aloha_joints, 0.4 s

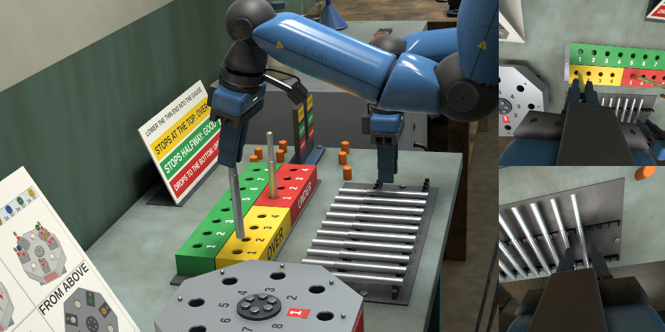R joints -21 -18 108 0 -89 26, 309 -129 69, 1 0 -100, -10 -100 0, 34. L joints -8 10 102 3 -98 -4, 539 143 208, 24 -8 -97, -21 -98 3, 13. Torso joints 827. Base. Camera 219 1328 681, 22 -90 -37, -98 -21 -8
[-0.137, 0.181, 1.787, 0.044, -1.716, -0.061, 0.14, -0.363, -0.309, 1.881, -0.005, -1.560, 0.461, 0.36, 0.827, 0.000, 0.000, 0.000]

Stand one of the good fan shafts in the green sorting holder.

[-0.130, 0.174, 1.794, 0.022, -1.704, -0.068, 0.09, -0.364, -0.310, 1.877, -0.002, -1.561, 0.465, 0.36, 0.827, 0.000, 0.000, 0.000]
